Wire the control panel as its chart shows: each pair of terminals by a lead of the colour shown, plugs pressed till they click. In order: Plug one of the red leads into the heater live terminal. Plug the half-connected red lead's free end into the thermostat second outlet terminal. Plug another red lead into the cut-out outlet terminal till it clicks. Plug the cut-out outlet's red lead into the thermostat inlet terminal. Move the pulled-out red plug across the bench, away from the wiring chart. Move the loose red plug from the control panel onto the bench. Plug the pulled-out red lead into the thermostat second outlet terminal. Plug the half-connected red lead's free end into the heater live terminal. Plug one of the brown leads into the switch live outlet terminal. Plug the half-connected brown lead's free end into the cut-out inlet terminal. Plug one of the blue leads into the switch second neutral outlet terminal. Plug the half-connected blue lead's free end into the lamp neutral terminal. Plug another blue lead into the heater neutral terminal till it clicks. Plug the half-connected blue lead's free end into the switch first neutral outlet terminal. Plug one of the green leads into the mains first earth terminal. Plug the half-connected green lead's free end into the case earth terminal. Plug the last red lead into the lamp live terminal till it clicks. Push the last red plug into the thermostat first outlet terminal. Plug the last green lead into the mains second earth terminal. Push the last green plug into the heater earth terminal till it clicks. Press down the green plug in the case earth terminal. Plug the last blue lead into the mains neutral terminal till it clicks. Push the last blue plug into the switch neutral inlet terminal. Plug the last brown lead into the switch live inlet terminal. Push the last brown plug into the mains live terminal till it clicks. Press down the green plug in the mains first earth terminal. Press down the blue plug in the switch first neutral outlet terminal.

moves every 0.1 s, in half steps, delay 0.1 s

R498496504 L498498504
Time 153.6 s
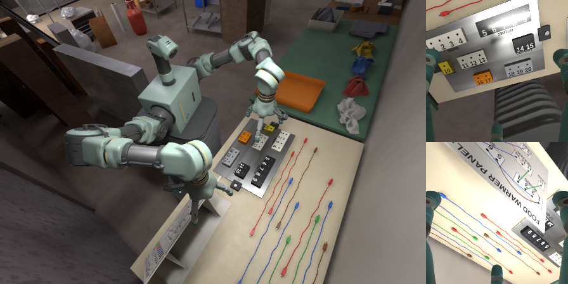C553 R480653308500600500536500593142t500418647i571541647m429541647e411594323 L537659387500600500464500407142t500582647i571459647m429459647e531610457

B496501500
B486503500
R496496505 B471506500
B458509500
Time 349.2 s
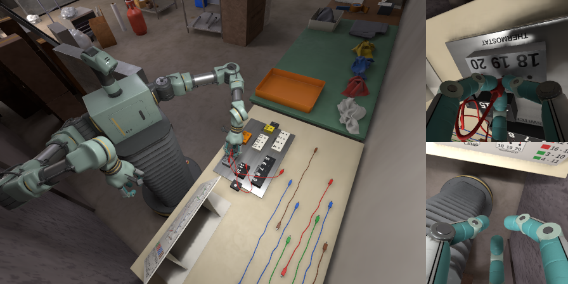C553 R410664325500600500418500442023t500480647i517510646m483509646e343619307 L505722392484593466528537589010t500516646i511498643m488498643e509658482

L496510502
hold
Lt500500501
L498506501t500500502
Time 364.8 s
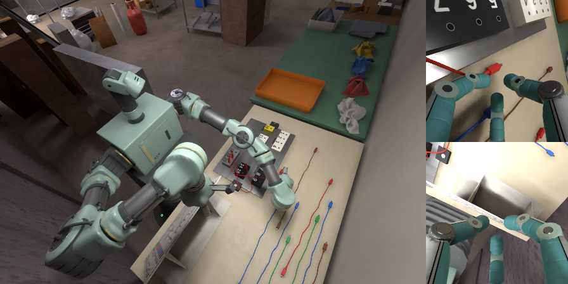C553 R479647302500600500444500417023t500480647i517510646m483509646e421607268 L567727361527564572522423560021t500518647i516491647m484491647e518660374

L504518546500498500500
L506526556
L506532548500496500500
L503532532
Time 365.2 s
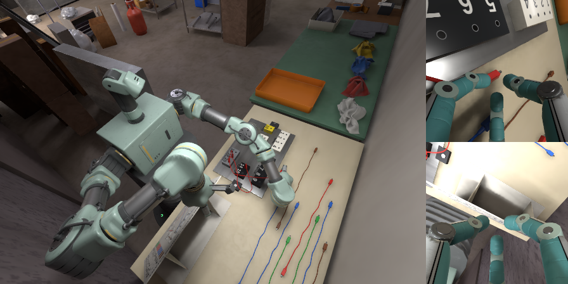C553 R479647302500600500444500417023t500480647i517510646m483509646e421607268 L567730366526564572522423560019t500518647i516491647m485491647e521659379

L499524516
Li500497501
Li501494502
L500510508i503493503
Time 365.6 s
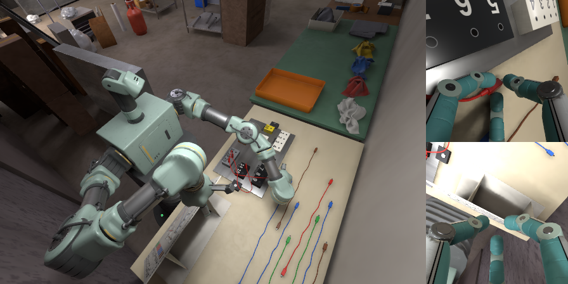C553 R478647302500600500444500417023t500480647i517510646m483509646e421607268 L568733369525564572521423561017t500518647i514498645m485491647e522661381

Li504491503
Li505490503
Li505488504
R500498504 Li505486504
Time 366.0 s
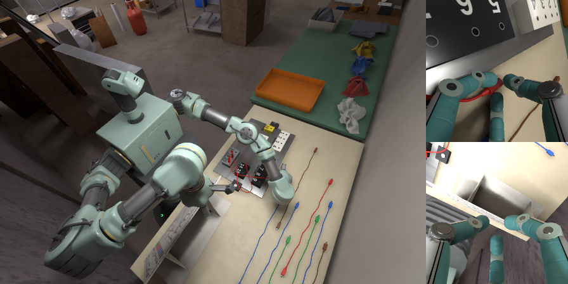C553 R479647302500600500444500417023t500480647i517510646m483509646e421607268 L568733369525564572521424561017t500518647i515500645m485491647e522662381

Li505485504
Li505484504
L498508508i505483504
L498498502i505482504
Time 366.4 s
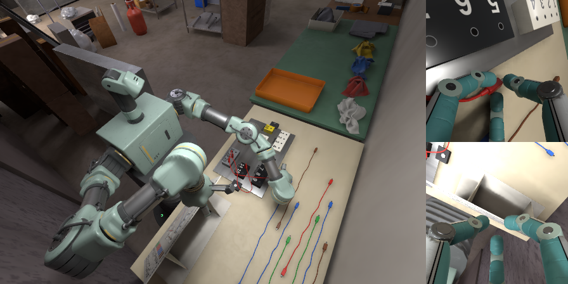C553 R479647302500600500444500417023t500480647i517510646m483509646e421607268 L568733369525564572521424561017t500518647i515499645m485491647e522662381

L496484496500502498500i505481504
L493474478500504498500i505480504
L488468460i503480503
L488470454i502486501
